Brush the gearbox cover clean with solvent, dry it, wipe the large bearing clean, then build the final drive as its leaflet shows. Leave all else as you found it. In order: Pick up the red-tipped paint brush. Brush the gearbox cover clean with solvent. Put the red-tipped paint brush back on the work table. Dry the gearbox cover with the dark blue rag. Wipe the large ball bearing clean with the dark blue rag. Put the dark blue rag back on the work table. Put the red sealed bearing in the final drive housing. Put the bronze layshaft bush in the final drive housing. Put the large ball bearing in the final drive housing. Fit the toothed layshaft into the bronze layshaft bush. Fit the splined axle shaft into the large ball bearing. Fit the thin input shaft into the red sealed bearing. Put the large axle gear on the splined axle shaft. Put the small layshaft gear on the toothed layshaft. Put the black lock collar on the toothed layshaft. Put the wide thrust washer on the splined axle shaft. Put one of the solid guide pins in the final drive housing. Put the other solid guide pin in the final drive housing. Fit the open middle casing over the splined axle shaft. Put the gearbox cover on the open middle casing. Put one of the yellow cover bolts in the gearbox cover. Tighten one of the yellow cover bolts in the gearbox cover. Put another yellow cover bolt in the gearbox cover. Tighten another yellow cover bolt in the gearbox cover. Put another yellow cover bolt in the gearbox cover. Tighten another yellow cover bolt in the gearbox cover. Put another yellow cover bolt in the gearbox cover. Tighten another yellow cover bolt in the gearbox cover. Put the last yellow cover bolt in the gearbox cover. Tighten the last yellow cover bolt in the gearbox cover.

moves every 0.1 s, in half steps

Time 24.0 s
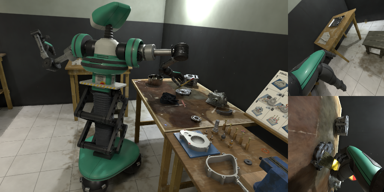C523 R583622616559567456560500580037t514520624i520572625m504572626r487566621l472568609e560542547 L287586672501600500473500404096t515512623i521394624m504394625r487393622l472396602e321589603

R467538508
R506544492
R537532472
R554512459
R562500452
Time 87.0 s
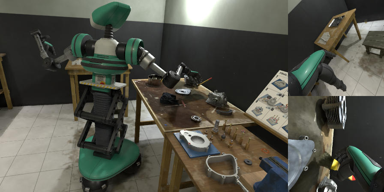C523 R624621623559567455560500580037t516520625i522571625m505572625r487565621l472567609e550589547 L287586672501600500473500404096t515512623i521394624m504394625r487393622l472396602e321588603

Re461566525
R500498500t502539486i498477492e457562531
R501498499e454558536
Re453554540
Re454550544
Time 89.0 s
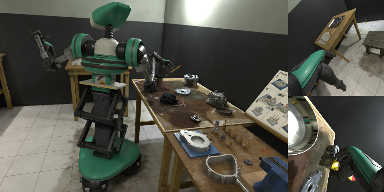C523 R563606660568566468543500590037t515520625i520571625m504571625r487565621l472567609e518617582 L287586672501600500473500404096t515512623i521394624m504394625r487393622l472396602e321588603

R392510563499490501500
R399534559499492501500
R414562551501492501500e475506512
R437584538e483508494
R459592526e485508487
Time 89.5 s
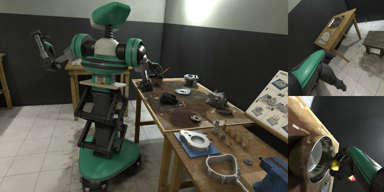C523 R541620674569567472537500593037t515520625i520571625m504571625r487565621l472567609e511618588 L287586672501600500473500404096t515512623i521394624m504394625r487393622l472396602e321589603

R474576516e495504488
R484554509t501539486r501498500e502502493
R493528504
hold
hold
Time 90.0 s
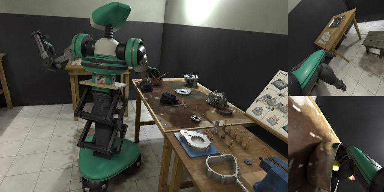C523 R538630676569567472537500593037t514520624i520571625m504572625r487566622l472567609e510619587 L287586672501600500473500404096t515512623i521394624m504394625r487393622l472396602e321589603

hold
R500498500e522492504
R499498501e556478508
Re579464512
Re580456514
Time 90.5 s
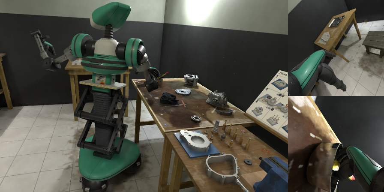C523 R538629676569567473537499593037t514520624i520571625m504572625r487566622l472567609e519615588 L287586672501600500473500404096t515512623i521394624m504394625r487393622l472396602e321588603

R500498500499500501500e574452516
Re568450519
Re564446520
R500500500e557444521
Re549444521
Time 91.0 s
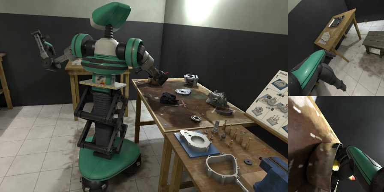C523 R538629676569566472537500593037t514520624i520571625m504572625r487566622l472567609e537601593 L287586672501600500473500404096t515512623i521394624m504394625r487393622l472396602e321589603

Re532458514
hold
Rt504539486m500486495
hold
hold
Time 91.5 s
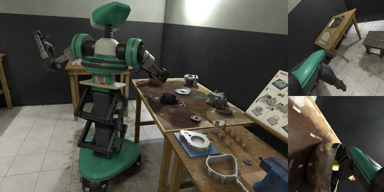C523 R538629676569567472537500593037t515520625i520571625m504572625r487565622l472567609e541596595 L287586672501600500473500404096t515512623i521394624m504394625r487393622l472396602e321588603

R500474500
R499448499
R500430497
R503426497
R520428490
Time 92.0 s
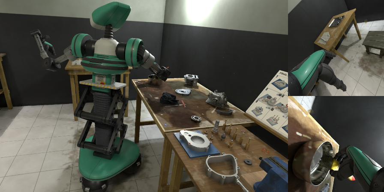C523 R538615675569567472537500593037t515520625i520571625m504572625r487565622l472567609e543593596 L287586672501600500473500404096t515512623i521394624m504394625r487393622l472396602e321588603

R542436478500502500500
R571452460500506500500e544466460
R593470448500510500500e550462439
R605486443500512500500e547462427
R605492443500514500500e540458425
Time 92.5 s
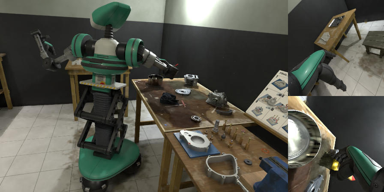C523 R560606663566567468544500590037t515520625i520571625m504572625r487565622l472567609e553584584 L287586672501600500473500404096t515512623i521394624m504394625r487393622l472396602e321588603

R605498443499516499500
R606498444499516499500
R606500441500514500500
R606500441500514500500
R605508443500514500500
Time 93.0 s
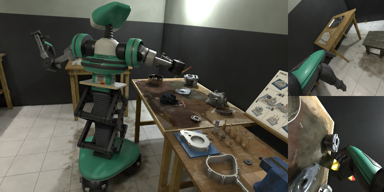C523 R588606647562567458556500583037t515520625i520571625m504572625r487565622l472567609e561571565 L287586672501600500473500404096t515512623i521394624m504394625r487393622l472396602e321588603

R600522447500512500500
R581544456500508500500
R558562469
R536562481500502500500
R522546488
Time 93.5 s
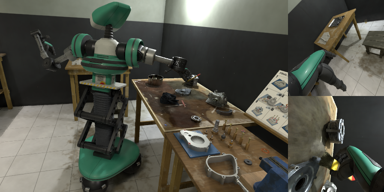C523 R605619638559567455560501580037t515520625i520571625m504572625r487565622l472567609e562564558 L287586672501600500473500404096t515512623i521394624m504394625r487393622l472396602e321588603

R509524495
hold
R499500499
hold
R500504500
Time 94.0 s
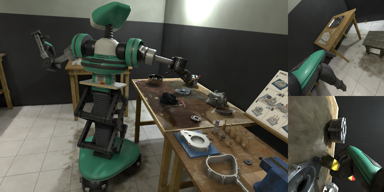C523 R605621637559567455560500580037t515520625i520571625m504572625r487565622l472567609e562565557 L287586672501600500473500404096t515512623i521394624m504394625r487393622l472396602e321588603

R501524499
R507544496
R522544485
R537532472
R553516460
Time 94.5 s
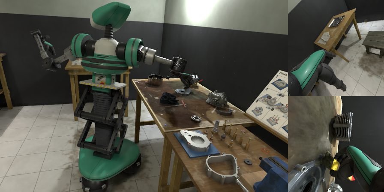C523 R611630633559567455560501580037t515520625i520571625m504572625r488565622l472567609e561566557 L287586672501600500473500404096t515512623i521394624m504394625r487393622l472396602e321588603

R559506455
R560496453
R554486459
R528462474
R492442494
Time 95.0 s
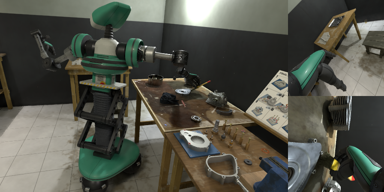C523 R623625624559567455560500580037t515520625i520571625m504572625r488565622l472567609e562553553 L287586672501600500473500404096t515512623i521394624m504394625r487393622l472396602e321588603

R446454514
R409480528
R394498535500500500500
R396502535
R415516528
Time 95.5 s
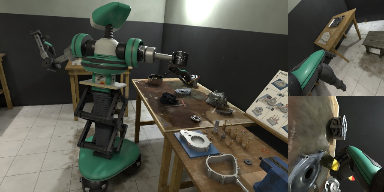C523 R599621632560567456560500580037t515520625i520571625m504572625r488565622l472567609e562555553 L287586672501600500473500404096t515512623i521394624m504394625r487393622l472396602e321588603

R441532518
R479542500
R513542485
R541528468
R556510457t502539486
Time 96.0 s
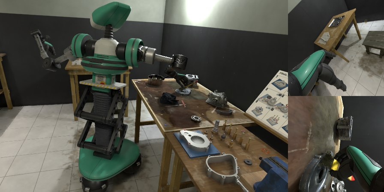C523 R600630628560567455560500580037t515520625i520571625m504572625r488565622l472567609e562561554 L287586672501600500473500404096t515512623i521394624m504394625r487393622l472396602e321588603

R562500452
R565500452
R565500452
R562496455e496454493
R548476464e493452490
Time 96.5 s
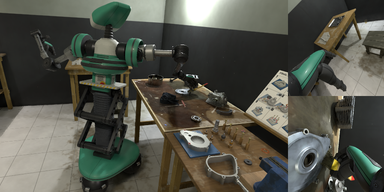C523 R616629616559567455560500580037t514519624i520571625m504572625r488566622l472567609e562545551 L287586672501600500473500404096t515512623i521394624m504394625r487393622l472396602e321588603

R528456477e491448487
R485454498
R441464518
R411480532
R399492538
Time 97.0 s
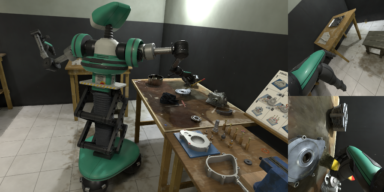C523 R605620619560567456560500580037t515519625i520571625m504572625r488566622l472567609e561538550 L287586672501600500473500404096t515512623i521394624m504394625r487393622l472396602e321588603

R395500539
R399504538
R424520529
R454538515
R493544495
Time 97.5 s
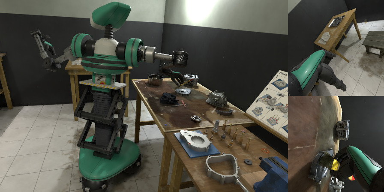C523 R586626626559567455560500580037t515519625i520571625m504572625r488566622l472567609e562555553 L287586672501600500473500404096t515512623i521394624m504394625r487393622l472396602e321588603

R524538478
R547522465
R557508456
R563502451
R565500452
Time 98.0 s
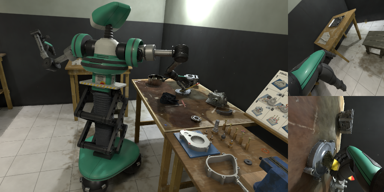C523 R599630616560567455560500580037t514519624i520571625m504572625r488566622l472567609e562545551 L287586672501600500473500404096t515512623i521394624m504394625r487393622l472396602e321588603

R565500452
R563496453
R556486457
R540472467
R505456487
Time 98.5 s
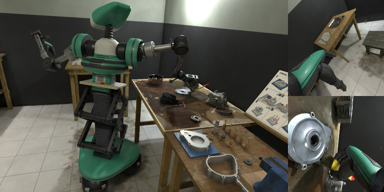C523 R613626605559567455560500580037t514519624i520571625m504572625r488566622l472567609e559531550 L287586672501600500473500404096t515512623i521394624m504394625r487393622l472396602e321588603

R466452510
R429468526
R405488535
R395500539
R398502539
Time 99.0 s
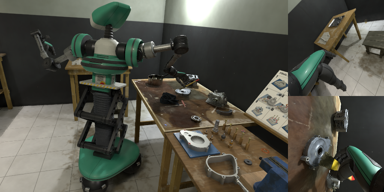C523 R591621613560567456560500580037t514519624i520571625m504572625r488566622l472567609e559531550 L287586672501600500473500404096t515512623i521394624m504394625r487393622l472396602e321588603

R411512532
R429524523
R467540508
R503548492
R537534472
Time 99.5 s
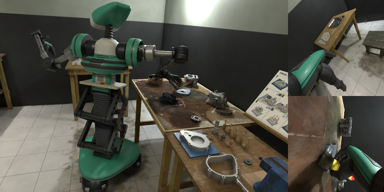C523 R581629616559567455560500580037t514519624i520571625m504572625r488566622l472567609e562547552 L287586672501600500473500404096t515512623i521394624m504394625r487393622l472396602e321588603

R554514459
R563500453t503539486i500478493
R565500452
R565500452
R563498453
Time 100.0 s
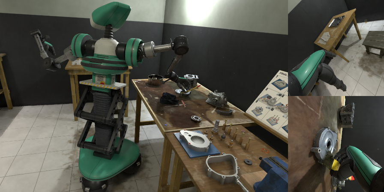C523 R598630603560567455560500580037t515520624i521571625m504572625r488566622l472567609e559532551 L287586672501600500473500404096t515512623i521394624m504394625r487393622l472396602e321588603

R554484459
R544470465
R527458479
R512454492e479452500
R501470499
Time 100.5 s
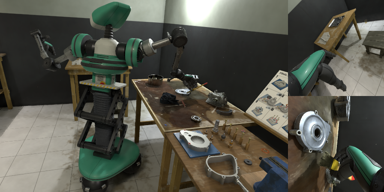C523 R606621597560567456560500580037t514519624i521571625m504572625r488566622l472567609e554519550 L287586672501600500473500404096t515512623i521394624m504394625r487393622l472396602e321588603

R500488500
hold
hold
R485478516
R467454535500498500500
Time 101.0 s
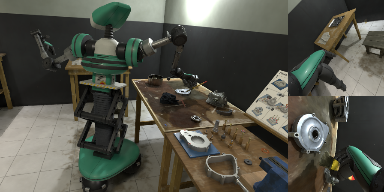C523 R604618600560567456560500580037t514519624i521571625m504572625r488566622l472567609e553517550 L287586672501600500473500404096t515512623i521394624m504394625r487393622l472396602e321588603

R449436557500496500500
R436434572500494500500
R425450584500492500500e506506516
R418472591500490500500e526536528
R419490592499490501500e539566534
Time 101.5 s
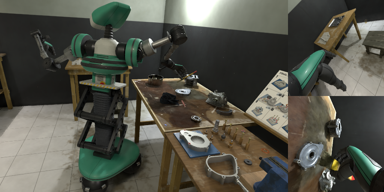C523 R586606621563567460554500584037t514519624i521571625m504572625r488566622l472567609e554517553 L287586672501600500473500404096t515512623i521394624m504394625r487393622l472396602e321588603

R422496590500490500500e545592538
R431500576500490500500e538596539
R445496561e520550549
R452496557500494500500t504539486r500497499e499486576
R443498568501492499500e488460597
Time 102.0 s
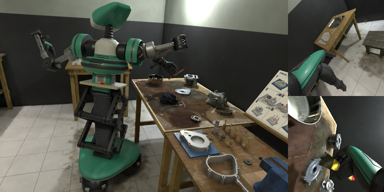C523 R570605639565566463549500587037t515519625i521571625m504572625r488565622l472567609e561531567 L287586672501600500473500404096t515512623i521394624m504394625r487393622l472396602e321589603

R427498583501488499500
R416502592501488501500
R412502599500488503500
R415514594501488501500
R421540585501490501500e452522605
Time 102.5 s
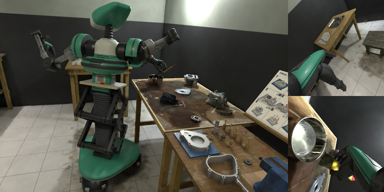C523 R548608664569566470539500592037t515519625i521571625m504571625r487565622l472567609e550523599 L287586672501600500473500404096t515512623i521394624m504394625r487393622l472396602e321588603

R436568572501492501500e467560589
R456590553e472576574 Le500500500
R474590534e475566555
R483568520e483552535
R492540510e496538514
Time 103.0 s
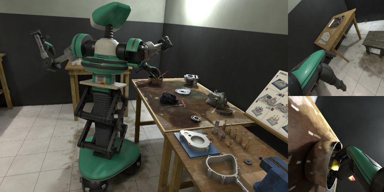C523 R538628675569567472537500593037t515519625i521571625m504571625r487565622l472567609e542539617 L287586672501600500473500404096t515512623i521394624m504394625r487393622l472396602e321589603

R500516503e500516503
Re503502497
hold
hold
hold
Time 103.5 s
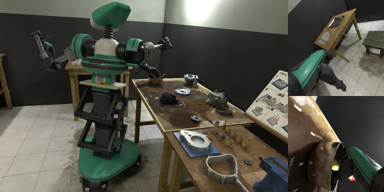C523 R538629675569567473537500593037t515519625i521571625m504571625r487565622l472567609e542541618 L287586672501600500473500404096t515512623i521394624m504394625r487393622l472396602e321589603

R499476501
R497448503
R499426501
R503422494
R518426475500502500500
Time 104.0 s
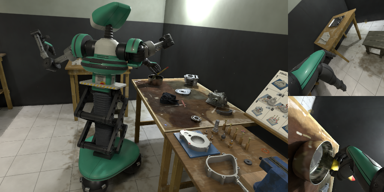C523 R538614675569567473537500593037t515519625i521571625m504571625r487565622l472567609e544534614 L287586672501600500473500404096t515512623i521394624m504394625r487393622l472396602e321589603

R536436451500504500500
R556456425500508500500
R567474407499514499500
R573490399499516499500
R576496399499518499500
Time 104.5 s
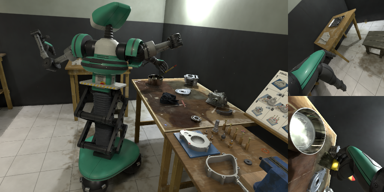C523 R554605653566567466546499589037t515519625i521571625m504571625r487565622l472567609e556530591 L287586672501600500473500404096t515512623i521394624m504394625r487393622l472396602e321589603

R577500398500518500500e543548372
R576500399500518500500e532570363
R568506406499516499500
R561510418499512499500
R553524428499510499500
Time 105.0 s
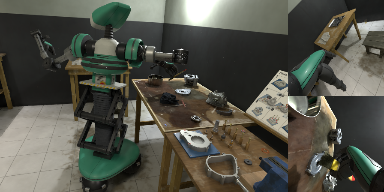C523 R572607628561568458557500582037t515519625i521571625m504571625r487565622l472567609e563551555 L287586672501600500473500404096t515512623i521394624m504394625r487393622l472396602e321589603

R547552436499508499500e466608406
R536566448499506499500e470560438
R524560464t502539486
R514542482
hold
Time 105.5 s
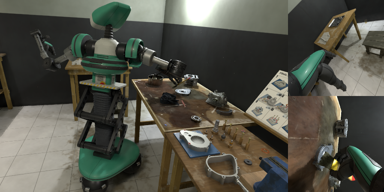C523 R579621618559567455560500580037t515519625i521571625m504571625r487565622l472567609e557567540 L287586672501600500473500404096t515512623i521394624m504394625r487393622l472396602e321588603

hold
hold
R501524499
R507546496
R522546485
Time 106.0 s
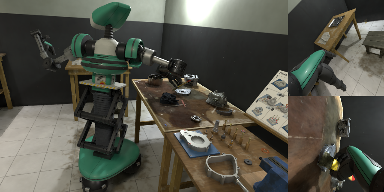C523 R580627617560567455560500580037t515519625i521571625m504571625r487565622l472567609e557566541 L287586672501600500473500404096t515512623i521394624m504394625r487393622l472396602e321588603

R535532473
R549518461
R559506455e463520442
R562500452
R565500452e459520448
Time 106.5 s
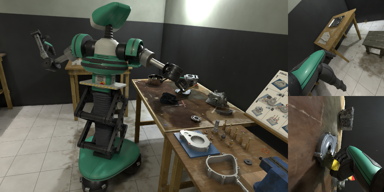C523 R594630607559567455560500580037t515519625i521571625m504572625r487565622l472567609e549572528 L287586672501600500473500404096t515512623i521394624m504394625r487393622l472396602e321589603

R565498452e455528457
R560494453e459522461
R546474464e465524473
R526454481e474520483
R493454520
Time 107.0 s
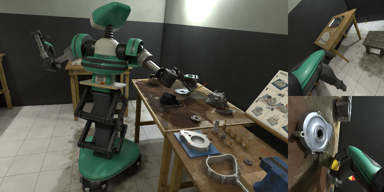C523 R605624598559567455560500580037t515519625i521571625m504572625r487565622l472567609e539578519 L287586672501600500473500404096t515512623i521394624m504394625r487393622l472396602e321589603

R463466555
R442484579
R435494589e566474575
R433500590
R435504586
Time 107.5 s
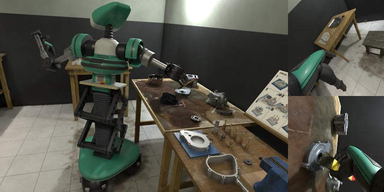C523 R590621620560567455560500580037t515519625i521571625m504572625r487565622l472567609e553573535 L287586672501600500473500404096t515512623i521394624m504394625r487393622l472396602e321588603

R455518560
R479532530e527464559
R503540506e503506519
R520538490e493518490
R540528472e485518462
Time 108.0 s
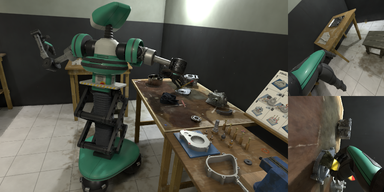C523 R589629624559567455560500580037t515519625i521571625m504572625r487565622l472567609e560566548 L287586672501600500473500404096t515512623i521394624m504394625r487393622l472396602e321588603

R554514459e474528442
R562502452e466534436
R565498449e465532440
R565498452e468522450
R565500452e471516456
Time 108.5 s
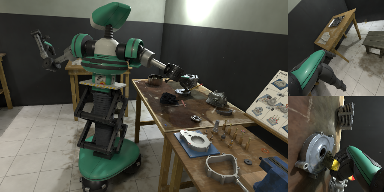C523 R605630612559567455560500580037t515520625i521571625m504572625r487565622l472567609e552573533 L287586672501600500473500404096t515512623i521394624m504394625r487393622l472396602e321589603

R557490456e476510468
R550480460e480506472
R528464483e491500487
R498452513
R468458548
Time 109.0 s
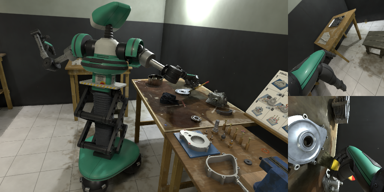C523 R612622608559567456560500580037t515519625i521571625m504572625r487565622l472567609e548574528 L287586672501600500473500404096t515512623i521394624m504394625r487393622l472396602e321588603

R447480575
R436494590e558448582
R432500592e563412602
R440510579
R454518563
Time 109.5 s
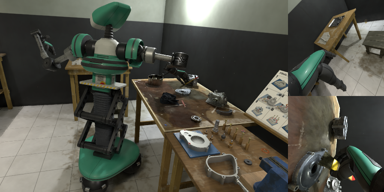C523 R596622630560566455560500580037t515519625i521571625m504572625r487565622l472567609e562556551 L287586672501600500473500404096t515512623i521394624m504394625r487393622l472396602e321588603

R476534536
R498546510
R526540481
R550518466
R560502456
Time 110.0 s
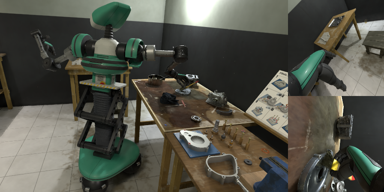C523 R601630628559567455560500580037t515520625i521571625m504572625r487565622l472567609e563547561 L287586672501600500473500404096t515512623i521394624m504394625r487393622l472396602e321588603

R562498455e478604393
R560500453
R565500449
R560490456
R548474464
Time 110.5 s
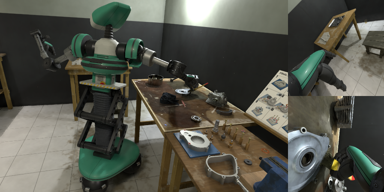C523 R617629616559567455560500580037t515520625i521571625m504572625r487565622l472567609e556568540 L287586672501600500473500404096t515512623i521394624m504394625r487393622l472396602e321589603

R525460488
R495454521
R469462558e529456547
R449482584
R446500589e544376620
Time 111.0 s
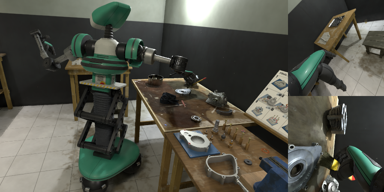C523 R611621628560567456560500580037t515520625i521571625m504572625r487565622l472567609e560561547 L287586672501600500473500404096t515512623i521394624m504394625r487393622l472396602e321588603

R452510581e527370637
R465530556e507412621
R485550525e499462579
R516546491
R545524467
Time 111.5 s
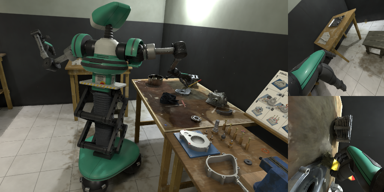C523 R609630635560567455560500580037t515520624i521571625m504572625r487565622l472567609e563542571 L287586672501600500473500404096t515512623i521394624m504394625r487393622l472396602e321588603

R562504455
R565500452
R557488456
R547474463
R531462477
